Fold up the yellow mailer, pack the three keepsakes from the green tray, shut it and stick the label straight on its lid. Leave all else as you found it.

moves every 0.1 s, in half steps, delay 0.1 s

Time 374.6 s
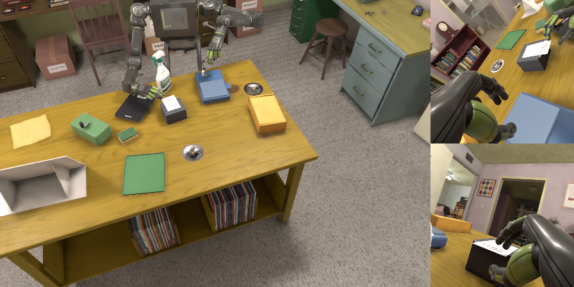C550 R412822612582554480539423449034t515522624i524571625m506571625r490540566l478539560e355828704 L486789652493598480535521591039t515480625i523426626m506426625r490460566l479461559e553771730

R525498489e502490485
R518496493e498490489
R506496498e492494494
hold
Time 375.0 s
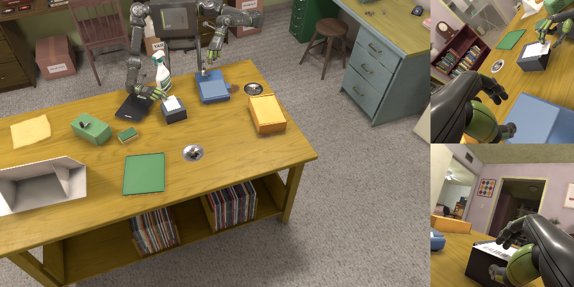C550 R417822609582554480539423449034t515522624i524571625m506571625r490540566l478539560e355825701 L486789652493598480535521591039t515480625i523426626m506426625r490460566l479461559e553771730

hold
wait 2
R500498500t500505500i500495500m500496500
R503498497
R505498496i500495500m500496500
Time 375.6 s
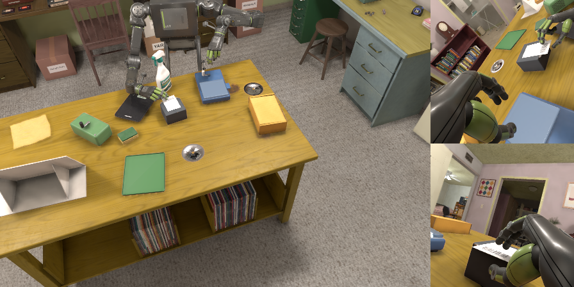C550 R417822609582554480539423449032t515523624i524570625m506570625r490540566l478539560e355825701 L485789652493598480535521591039t515480625i523426626m506426625r490460566l479461559e553771730

R503498497t500504500i500495500m500496500
Ri500495500m500496500
Rt500503500i500495500m500496500
Rt500503500i500495500m500495500
